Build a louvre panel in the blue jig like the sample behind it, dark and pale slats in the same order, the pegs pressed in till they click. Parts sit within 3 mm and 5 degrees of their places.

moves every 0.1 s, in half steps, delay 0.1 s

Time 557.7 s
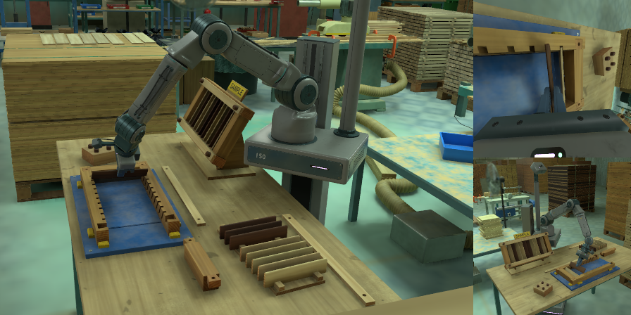C520 R414666652473582551472443577006e485552640

R495520512502502499500
R493528517504504494500
R490532520503506492500
R490532520502506495500
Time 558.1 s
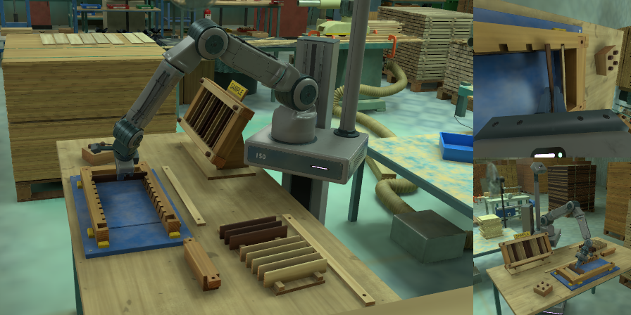C520 R412671655476582552472442577006e482556640

R494528519
R496518511501500497500
hold
hold
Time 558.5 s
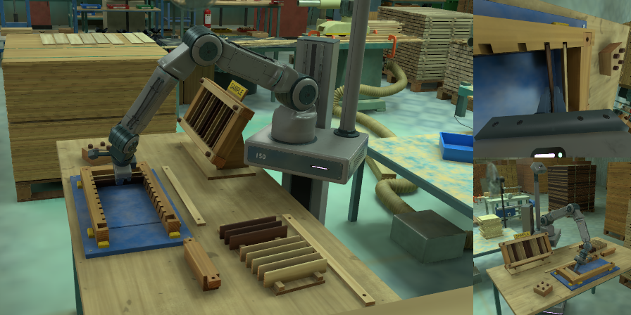C520 R411675658479582554472443577006e478561641

R498502501500500500514
hold
hold
hold
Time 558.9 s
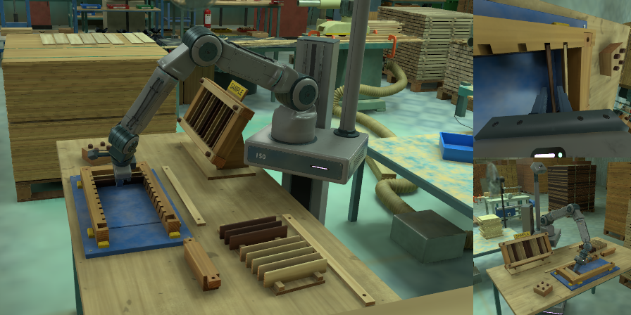C520 R411676658479582553472443577020e478561641

R502496499
R505482488
R510464475
R518448460
